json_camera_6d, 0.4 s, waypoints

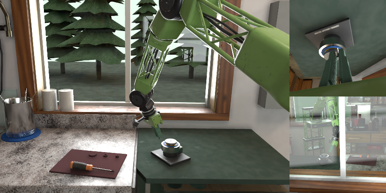R 73 197 1189, 36 85 39, -48 -18 86, 8. Base. Camera 581, 1 -97 -24
{"arm": {"position": [0.073, 0.197, 1.189], "rotation": [-0.798, 0.494, -0.344, -0.484, -0.185, 0.856], "gripper": 0.008}, "base": [0.000, 0.000, 0.000]}

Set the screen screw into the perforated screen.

{"arm": {"position": [0.122, 0.183, 1.186], "rotation": [-0.615, 0.716, -0.331, -0.626, -0.187, 0.757], "gripper": 0.004}, "base": [0.000, 0.000, 0.000]}
